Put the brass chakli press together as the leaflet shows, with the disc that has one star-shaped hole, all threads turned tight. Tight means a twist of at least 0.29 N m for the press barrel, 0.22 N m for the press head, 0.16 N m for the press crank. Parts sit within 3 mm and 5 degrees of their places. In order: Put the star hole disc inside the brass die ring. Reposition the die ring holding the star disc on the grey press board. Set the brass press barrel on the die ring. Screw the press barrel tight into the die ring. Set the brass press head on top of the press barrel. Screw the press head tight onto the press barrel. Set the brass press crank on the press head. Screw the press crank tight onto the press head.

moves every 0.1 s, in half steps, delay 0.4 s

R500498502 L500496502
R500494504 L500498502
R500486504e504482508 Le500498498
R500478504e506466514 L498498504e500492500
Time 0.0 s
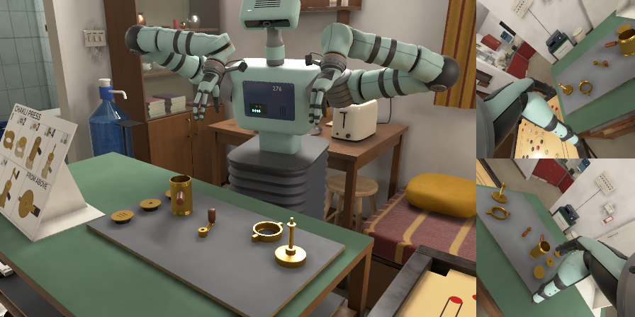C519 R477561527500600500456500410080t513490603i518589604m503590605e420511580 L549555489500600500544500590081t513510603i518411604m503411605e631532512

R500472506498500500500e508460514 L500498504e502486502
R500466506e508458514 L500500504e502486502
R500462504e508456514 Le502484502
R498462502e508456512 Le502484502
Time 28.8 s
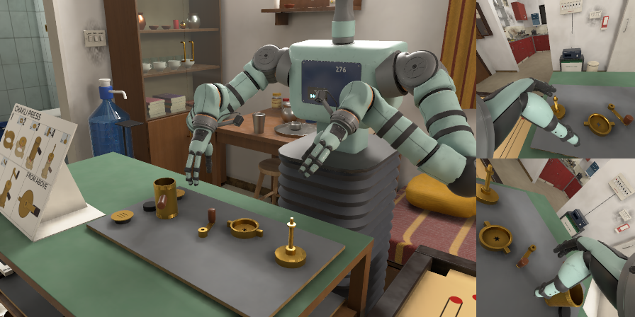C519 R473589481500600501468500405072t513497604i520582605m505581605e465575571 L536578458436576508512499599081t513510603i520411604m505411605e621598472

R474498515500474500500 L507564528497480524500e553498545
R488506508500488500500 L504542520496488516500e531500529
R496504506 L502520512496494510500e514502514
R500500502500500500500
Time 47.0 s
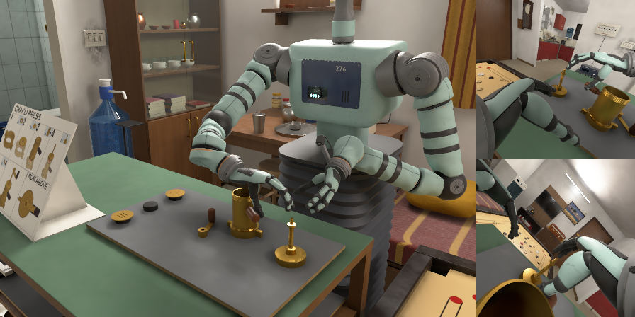C519 R514596441541587471570450449069t514499604i520581606m505581606e483570535 L538602469416552484482500598081t513510603i520411604m505411605e641605499

R449496561e459510555
R468496571t500497500e459518567
R488498578e466524575
R508498578
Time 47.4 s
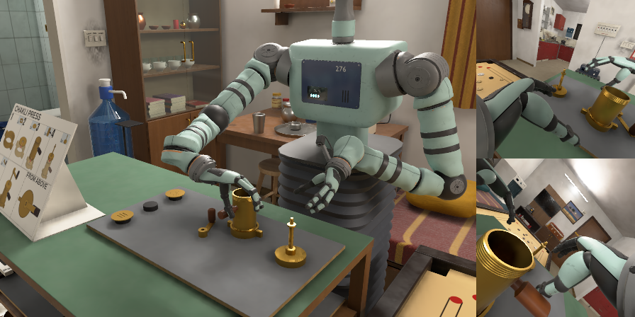C519 R498595444540587470570450449068t512500605i520581606m505581606e477568539 L538602469416552484482500598081t513510603i520411604m505411605e641604499

R526498575
R543498567
R559496555
R571496536t502500500
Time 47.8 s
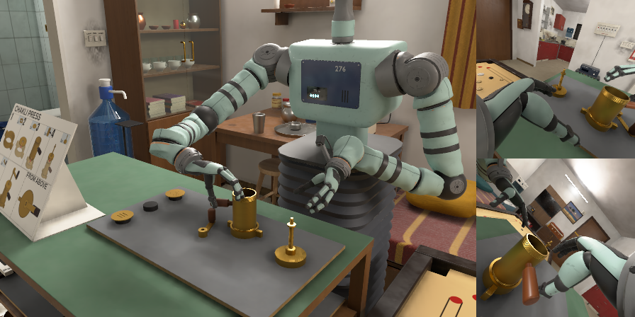C519 R491595460539587470570451448071t512498605i520581606m505581606e469573556 L538602469416552484482500598081t513510603i520411604m505411605e641604499

R576498520
R578498500
R578498482t502501500
R569496464
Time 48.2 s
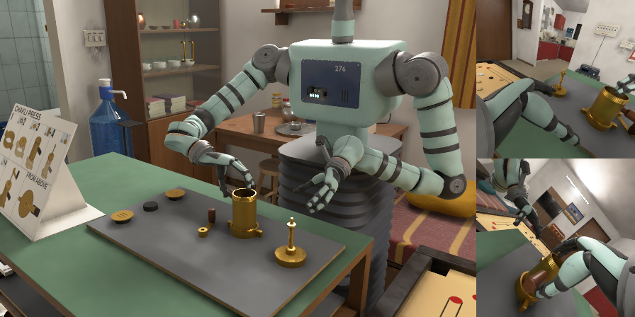C519 R502595473539587470570451448072t511497604i520581606m505581606e468578568 L538602469416552484482500598081t513510603i520411604m505411605e641604499

R557496451t501502500
R543496437
R526496429t501503501
R506496426
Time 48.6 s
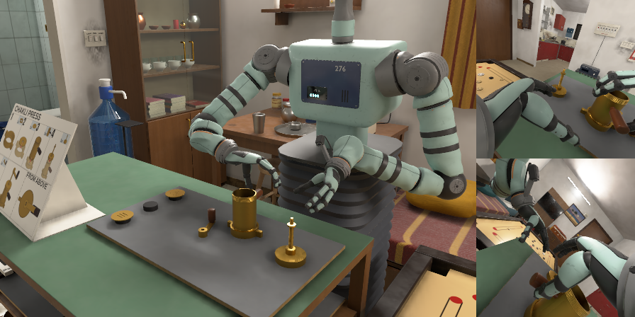C519 R520596470540587471570451449072t513496604i520581606m505581606e472581563 L538602469416552484482500598081t513510603i520411604m505411605e641604499

R486496426t500503501
R467496433t499502500
R451496443t498502500
R437496459
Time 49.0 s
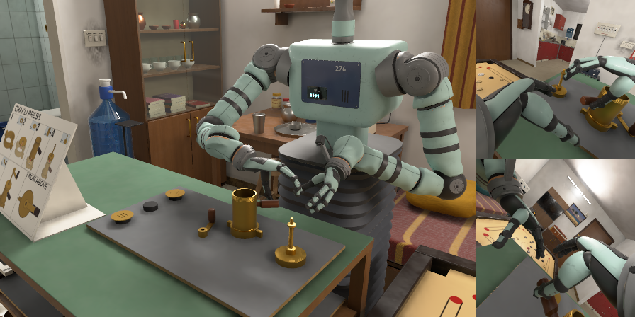C519 R526596457540587471570450449071t514497604i520581606m505581606e479578548 L538602469416552484482500598081t513510603i520411604m505411605e641604499

R429498476t497500500
R428498496t497499499
R430496510
R446496515t498498499
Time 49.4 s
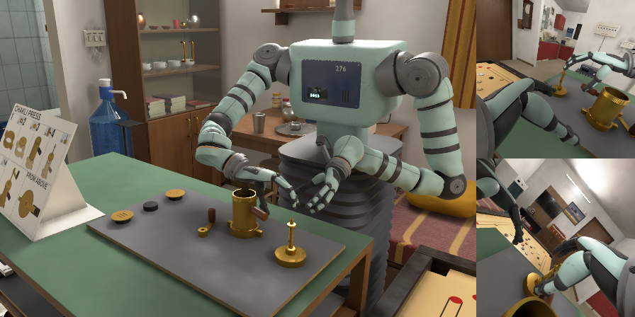C519 R518596443541587471570450449068t514500605i520581606m505581606e483572537 L538602469416552484482500598081t513510603i520411604m505411605e641604499

R468496517t499497500
R486498510t499497500
R496498504
Rt500498500
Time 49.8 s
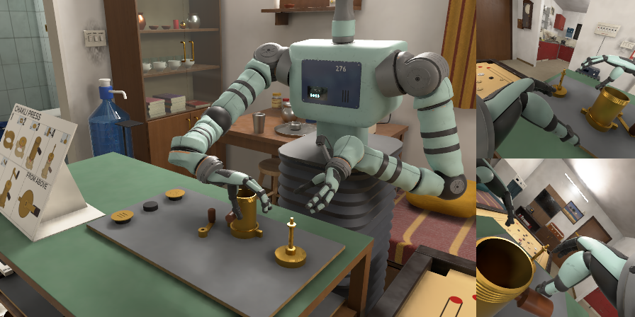C519 R502595442540587471570450449068t512500604i520581606m505581606e481568536 L538602469416552484482500598081t513510603i520411604m505411605e641604499

hold
R500496504
R492496510t501499499
R484496516
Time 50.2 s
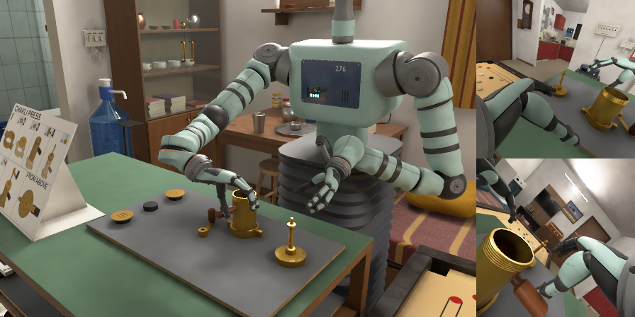C519 R499596443540587470570450449070t511498605i520581606m505581606e480568536 L538602469416552484482500598081t513510603i520411604m505411605e641604499

R473496533
R465498551
R469498567t501498500
R484498574
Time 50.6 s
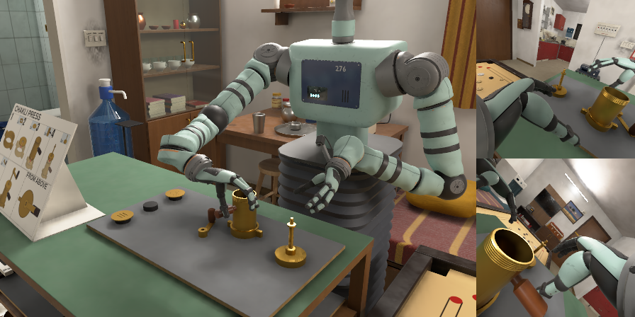C519 R497595445540587470570450449070t512498604i520581606m505581606e479568538 L538602469416552484482500598081t513510603i520411604m505411605e641604499

R506498576t501498500e472524577
R526496573
R545496565
R559498555
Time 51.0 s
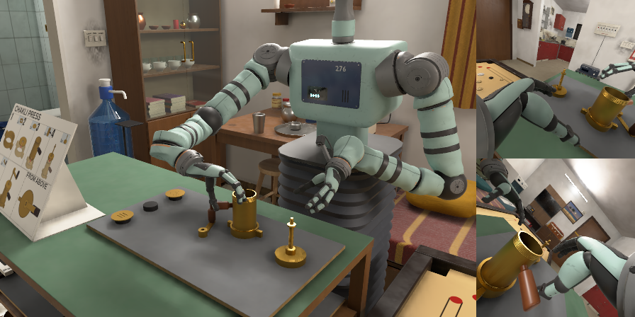C519 R491595458539587470570451448071t513498604i520581606m505581606e472573551 L538602469416552484482500598081t513510603i520411604m505411605e641604499

R569498537
R576498520t501500501
R578498500t501501501
R576496482t501502501
